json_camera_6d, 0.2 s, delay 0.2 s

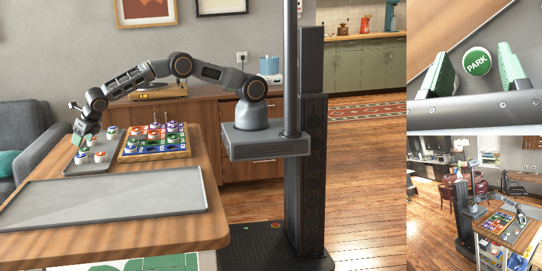R -472 15 1497, -43 78 45, 38 -30 88, 58. Base. Camera 1291, -7 -95 -29
{"arm": {"position": [-0.472, 0.015, 1.497], "rotation": [-0.821, -0.546, 0.167, 0.376, -0.298, 0.877], "gripper": 0.058}, "base": [0.000, 0.000, 0.000]}

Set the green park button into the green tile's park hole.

{"arm": {"position": [-0.472, 0.034, 1.501], "rotation": [-0.822, -0.546, 0.164, 0.369, -0.290, 0.883], "gripper": 0.058}, "base": [0.000, 0.000, 0.000]}
